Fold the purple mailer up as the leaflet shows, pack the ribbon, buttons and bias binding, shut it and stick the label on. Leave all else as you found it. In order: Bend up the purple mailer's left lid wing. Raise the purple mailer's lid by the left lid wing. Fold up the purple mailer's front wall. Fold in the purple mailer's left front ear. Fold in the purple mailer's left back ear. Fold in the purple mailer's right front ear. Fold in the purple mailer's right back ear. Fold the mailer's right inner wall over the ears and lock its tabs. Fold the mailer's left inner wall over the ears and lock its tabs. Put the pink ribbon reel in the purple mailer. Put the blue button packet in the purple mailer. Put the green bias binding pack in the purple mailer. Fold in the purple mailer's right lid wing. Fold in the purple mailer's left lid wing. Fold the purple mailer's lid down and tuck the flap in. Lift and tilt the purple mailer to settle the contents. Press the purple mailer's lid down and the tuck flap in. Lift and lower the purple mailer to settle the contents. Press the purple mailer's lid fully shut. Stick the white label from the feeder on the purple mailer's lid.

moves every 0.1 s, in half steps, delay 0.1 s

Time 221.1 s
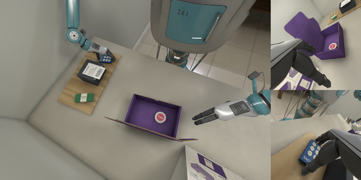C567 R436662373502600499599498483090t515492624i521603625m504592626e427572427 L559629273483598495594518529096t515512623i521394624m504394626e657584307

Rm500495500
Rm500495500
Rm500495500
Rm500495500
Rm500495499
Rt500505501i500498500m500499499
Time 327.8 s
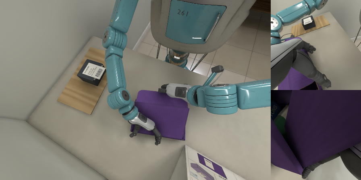C567 R495648253490575434598497482096t514488621i521601625m504601625e465609356 L532632300521592532597486479096t515512623i521394624m506394625e614577290

L496530478488498501500m497500500
L496528476482498502500
L496524476474498504500m496499500
L496520478467498505500
L496518482463498507500e510480497
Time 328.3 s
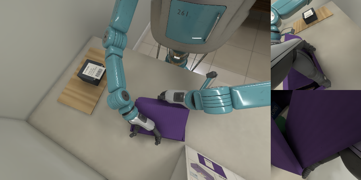C567 R495648253491575434598497482096t514488621i521601625m504601625e465609356 L531639294518597514597484482096t515512623i521394624m504394626e615578290

Rt501500500 L496514484465498507500
R502504504488502501500 L499508490478500504500m498498499
R502504504480502502500
R501504506476502504500
R501506506476502504500t502500500
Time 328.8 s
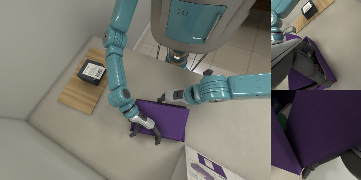C567 R495647253489568427598496482096t514488620i521601625m504601625e464611360 L530642292516599497597484484096t515512623i521394624m504394625e616575290

R501508506474502504500
R499508506474502504500
R499508506474502504500
R500506504474500504500t501501502
R502508504474500502500t501504504i500498501m501499500
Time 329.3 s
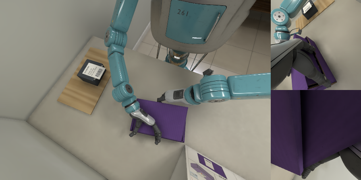C567 R495646254487551415598496482096t515488621i521601625m504601625e464617367 L530641292516599497597484484096t515512623i521394624m504393625e616575290

R500508504476502502500t501509505i500495502m501497501
R500508504484502502500t501513504i500492502m500496500
Rt501511502
Rt501506501i500496500
Rt501500500i500501499m500501500
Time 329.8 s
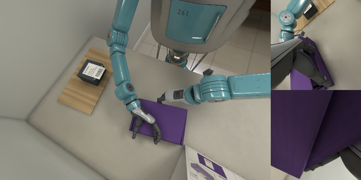C567 R495646253485542411598496482077t515503626i520593627m504597625e465619369 L530641292516599497597484484096t515512623i521394624m504393625e616575290

Rt501496499i501503499m500502500
Rt500495499i501505499
Rt500495499m500502500
Rt501495499
Ri500503499 Lm498500500
R500508504496498500500t501496500i500503500m500501500
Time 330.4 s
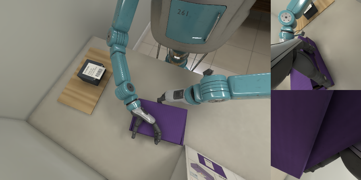C567 R495646253485542411598496481086t514497625i521597626m504599625e465619369 L530641292516599497597484484096t515512623i521394624m504393625e616575290

hold
hold
hold
Rt501502500i501498500
Rt501506501i501495501m500498500
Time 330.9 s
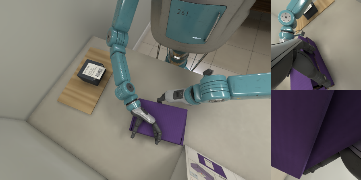C567 R495646253485542411598496482090t514495625i520600626m504600625e465619369 L530641292516599497597484484096t515512623i521394624m504394625e616575290

Rt501507501
Rt501502500i500498500m500499500
Rt501498500i500501500
Rt501495499m500501500
Ri501503499
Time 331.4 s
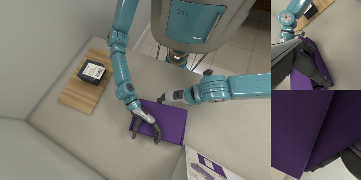C567 R495646253485542411598496482085t514498626i520598626m504599625e465619369 L530641292516599497597484484096t515512623i521394624m504394625e616575290

Rt501496499m500502500
hold
hold
Rt501498500i501502500
Rt501498500 Lm499499500
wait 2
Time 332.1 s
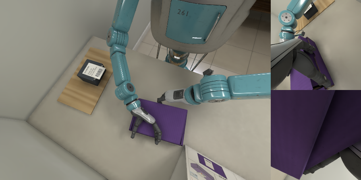C567 R495646253485542411598496481091t514494625i521600626m504600625e465619369 L530641292516599497598484484096t515512623i521394624m504394625e616575290

hold
hold
hold
Rt501500500
L498500498
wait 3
L498500498500498500500
Rt501499500 Lm498499499
hold
hold
Rt502501500
Rt502503500i500499500m500499500
Lm498498500
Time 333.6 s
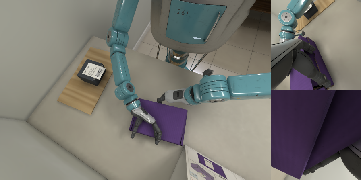C567 R495646253485542411598496482089t514496625i520599626m504600625e465619369 L530641292516599497598484485096t515512623i521394624m504394625e616575290

Rt501500500
Rt501498500i501501500
Rt501497500m500501500
hold
Rt501498500i501501500
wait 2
Rt501502500i501499500m500499500
Rt501505501i501497501
hold
Rt501501500 Lm497498499
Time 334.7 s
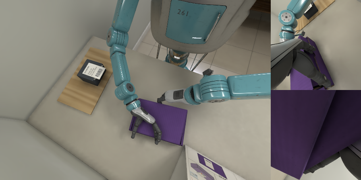C567 R495646253485542410598496482087t514497625i520599626m504600625e465619369 L530641292516599497598484485096t515512623i521394624m504394625e616575290

Rt501499500i501499500
Rt501497500
Ri501501500
Rm500501500
Rt501499500 Lm498498500
hold
Rt501503501i500497501m500499500
Rt501508501i500494501m500497500
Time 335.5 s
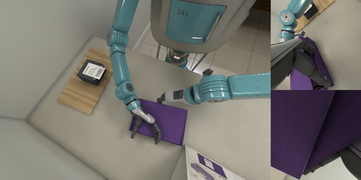C567 R495646254485542410598496482090t514495625i520600626m504600625e465619369 L530641292516599497598484485096t515512623i521394624m504394625e616575290

Rt502510502i500493501m500496500
Rt502509501
Rt501502500i501499500m500499500
Rt501497500i501502500m500501500
Rt501493499i501503499m500502500
Rt501494499i501503499m500503500
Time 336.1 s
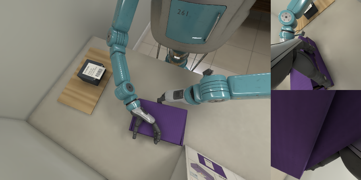C567 R495646254485542410598496482081t514501626i520596627m504598625e465619369 L530641292516599497598484485096t515512623i521394624m504394626e616575290

Rt501495499i501503499
Rt501496499
Rt501496499i501503500
Ri501503500m500501500 Lm499499499
hold
hold
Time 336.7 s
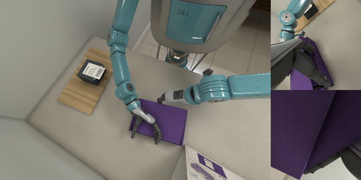C567 R495646253485542410598496482091t514494625i520600626m504600625e465619369 L530641292516599497598484485096t515512623i521394624m504394625e616575290

hold
Rt501499500
hold
hold
Lm498498500
hold
Rt501501500i501500500
hold
hold
Rt501499500
hold
Rt501498500
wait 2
Lm497498499
Rt501502501i501499500m500499500
Rt501503501
Rt501504501i501498500
hold
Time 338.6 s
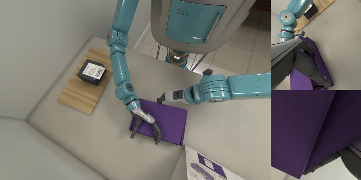C567 R495646254485542410598496482088t514496625i520598626m504600625e465619369 L530641292516599497598484485096t515512623i521394624m504394625e616575290

hold
Rt501499500i501501500
Rt501498499i501502500 Lm498498500
Rt501497499m500501500
hold
Ri501501500
Rt501498500
hold
Lm498499499
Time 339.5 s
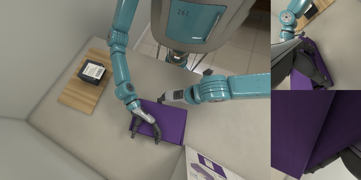C567 R495646253485542410598496482090t514494625i521600626m504600625e465619369 L530641292516599497598484485096t515512623i521394624m504393625e616575290

Rt502501500
Rt502503501i500498500m500499500
Rt502505501i500497500m500498500
Rt501503501
Rt501501500i501501500m501500500 Lm499498500
Rt501498500m500501500
Rt501497499i501502500
hold
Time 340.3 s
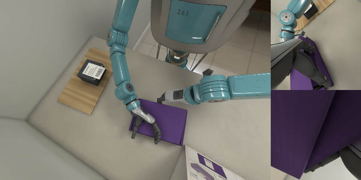C567 R495646254485542410598496482087t514497625i520599626m504600625e465619369 L530641292516599497598484485096t515512623i521394624m504394625e616575290

hold
Rt501501500i501499500
R500506502
Ri501501500
Rt501498500
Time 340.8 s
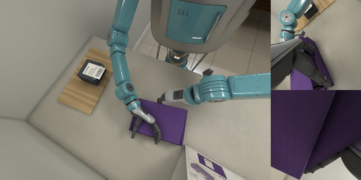C567 R495646253485542410598496482089t514495625i520600626m504600625e465619369 L530641292516599497598484485096t515512623i521394624m504394625e616575290

Rm500501500 Lm498499499
Ri501501500
hold
Rt501503500i501498500m500499500
Rt501507501i500495501m500498500
Rt501509501i500494501m500497500 Lm497498500
Rt501503501i500498500m500498500
Rt501498500i501500500m501500500
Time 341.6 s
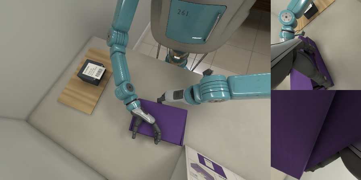C567 R495646254485542410598496482080t514502626i520596627m504598625e465619369 L530641292516599497598484485096t515512623i521394624m504394625e616575290

Rt501495500i501502500m500501500 Lm498498500
Rt501495499i501503500m500502500
hold
Rt501497499
Rt501498500 L500496498
Rt501499500 L512480499498510502500
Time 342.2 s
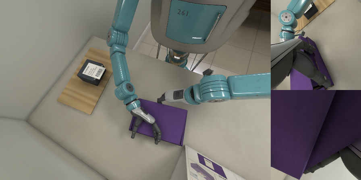C567 R495646253485542410598496482089t514495625i520600626m504600625e465619369 L530641292516599497598484485096t515512623i521394624m504393626e616575290

L522458502496522502500
Rt501504501i501498500m500499500 L518438500492520501500
R500502504498500500500t501507501i501496501m500498500 L505428490488508503500m501501500
R493476511504502496500t501506501 L491456465490502503500m502502500
R486448519511506491500t501501500i501499500m500499500 L483498442
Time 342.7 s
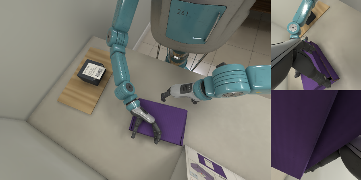C567 R495645255486543411598495481082t515501626i521597627m504598625e464619370 L533627288512598487595485475096t515512623i521394624m503393625e620568289

R478444524519510486500t500492498i500504499m500503500 L488544457e480518500
R471464531526512482500 L495574485
R469476535528512481500 L500564500
R468482537530512481500 L502540502
R467484535530514481500 L500524500
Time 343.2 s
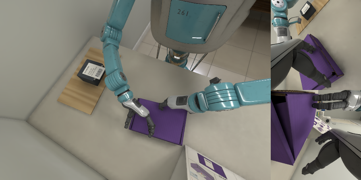C567 R487636264485565425594485469093t515493624i521601626m504601625e456616374 L531640283512598488595485474096t515512623i522394624m504394625e617575290

R467484535530514481500 L500522500
R469484535528512479500 L500516500
R467484533528512479500
R467486531530512481500 Lm500498501
R467484531530512481500 Lm499497501
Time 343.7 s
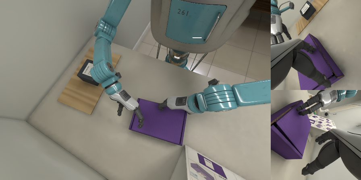C567 R479632274492584447586479453093t515493624i521601626m504601625e450612377 L531641283510599487596487474096t515512623i522394624m505396625e617576290

R467486533530514481500 Li499500500
R465486533530514481500 Lm499496501
R465486533530512481500
R465486535530512481500
R464488537528516481500 Lm499495500
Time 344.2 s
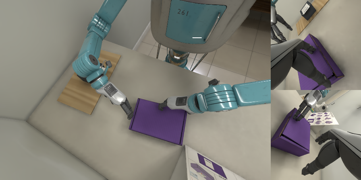C567 R470629285503596472575479437093t515493624i521601626m504601625e444607379 L531641283510599487596487474096t515513623i521394624m505396625e617576290

R466488539524522482500
R470488543515528485500 Lm499494500
R474490546507532487500
R478492546501534490500 Lm498494500
R480494544497536494500 Lm498493500
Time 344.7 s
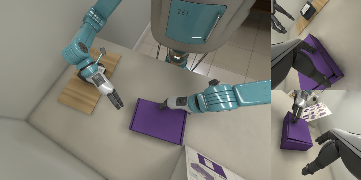C567 R463625297511598481553478418093t515493624i521601626m504601625e439606392 L531641283510599487596487474096t515512623i521394624m505395625e617576290

R484494543494536495500
R486494539494534495500
R492496525496522498500 Lm498493499
R495500508 Lm499492499
R498502498502502500500 Lm499492499
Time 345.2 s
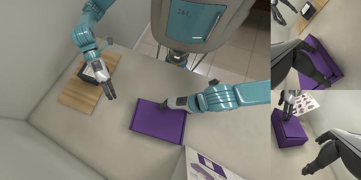C567 R461624306508596475532474409093t515493624i521601626m504601625e437605406 L531641283510599487596487474096t515512623i521394624m504395625e617576290

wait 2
R498502500 Lm498492499
Lm498491499
L511504491500498496500
L534484475504500500500m499492499
L558474455508502505500
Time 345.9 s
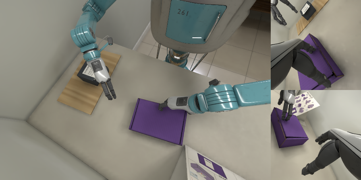C567 R460624305508597476531474409093t515493624i521601626m504601625e437605406 L533641281510599488596487474096t515512623i521394624m503387625e621576290

L578482443509502511500m501504500
L586498438511502513500m501507501
L589504434513502513500m501507501e555512517
L588508436511502513500e546512518
L590514440509502515500e539518518
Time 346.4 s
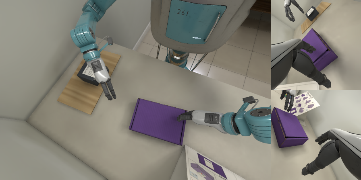C567 R460624305508597476531474409093t515493624i521601626m504601625e437605406 L553638266499600498596501472096t515512623i521394624m504393625e637579295

L591526448509500515500e532524519
L592542460507500515500e528528519
L583558472505500513500
L564574480501500510500
L525568492499500506500
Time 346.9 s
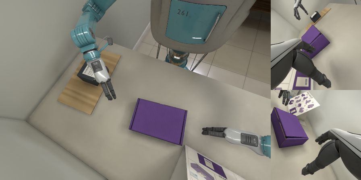C567 R460624305508597476531474409093t515493624i521601626m504601625e437605406 L576649255485599505595516472096t515512623i521394624m504393625e642587299

L475538508
L432510520
L407500527e465502487
L393500530e455502484
L389500532e447504485
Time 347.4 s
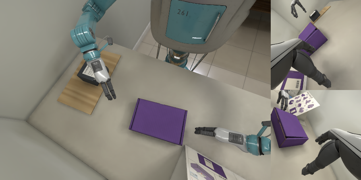C567 R460624305508597476531475409093t515493624i521601626m504601625e437605406 L563656259483599504595517472096t515512623i521394624m504393625e634591298

L419484525500500498500
L479452508499500492500
L516424496496500484500
L516408496492500477500
L504420500494500479500e503436484
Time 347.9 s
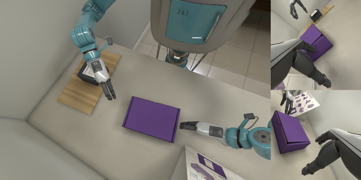C567 R460624305508597476531475409093t515493624i521601626m504601625e437605406 L553645262492600502596508472096t515512623i521394624m504394625e633581294

L500458500497500488500
L500488500
hold
hold
hold
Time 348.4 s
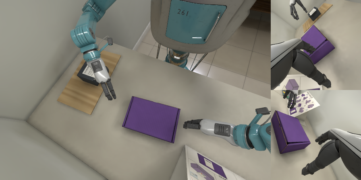C567 R460624305508597476531475409093t515493624i521601626m504601625e437605406 L553636262500600500596500472096t515512623i521394624m504394625e632576293

L468500523496502496500
L437500548493502493500
L422498561491502491500
L424496561491500491500
L424496559491500491500e443478489
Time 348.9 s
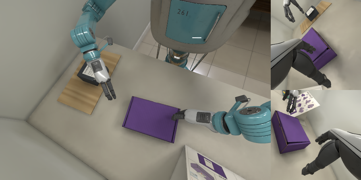C567 R460624305508597476531475409093t515493624i521601626m504601625e437605406 L539636273506600493595492471096t515512623i521394624m504394625e624574291

L426500557493500491500e435480490
L433512554493502493500e436490494
L444524545494502495500
L467526525496500498500
L489522509
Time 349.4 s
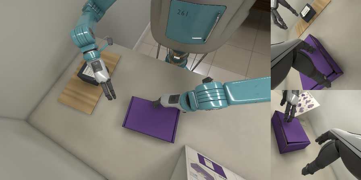C567 R460624305508597476531475409093t515493624i521601626m504601625e437605406 L523640285512598487595485471096t515512623i521394624m504394625e609572289

L500520500500500500500
L502518498
L504518498
hold
Li501500500m500498501
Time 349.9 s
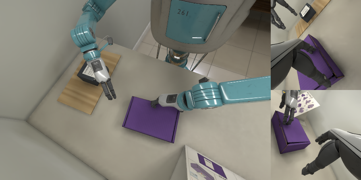C567 R460624306508597476531474409093t515493624i521601626m504601625e437605406 L523641285510599487595487471096t515512623i521394624m504395625e609574290

hold
Lm500497501
L504518498
L504520498
L504522498m500496501
L506524499
L506524499m499495501
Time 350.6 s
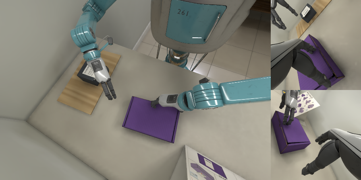C567 R460624306508597476531474409093t515493624i521601626m504601625e437605406 L523642285508599487595488471096t515512623i521394624m505396625e610575290

Lm499494501
hold
Lm499493501
hold
Lm498493500
R498502496 L506520499t500497501i500506501m499499500
R501508492502506496500 L509498495501490490500t500492501i500512501m499507500
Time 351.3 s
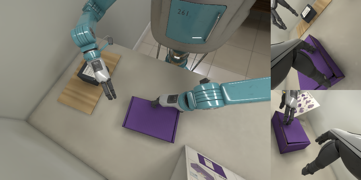C567 R460624305508597476531474409093t515493624i521601626m504601625e437605406 L523642285508599487595489471096t515512623i521396625m504395625e610575290

R503514486505514494500 L513476489503478494500t500489501i500515501m500512500
R503514484507516493500 L518472482504468498500t500489500i500513500
R505512484507516493500 L520480482506464505500t500488500i500512500m500511500e528482499
R505514486507516495500 L520492482505464507500t500488500i500505500m500512500e530488501
R505516486507516495500 L520496482505462507500t500494500i500505500m500506500
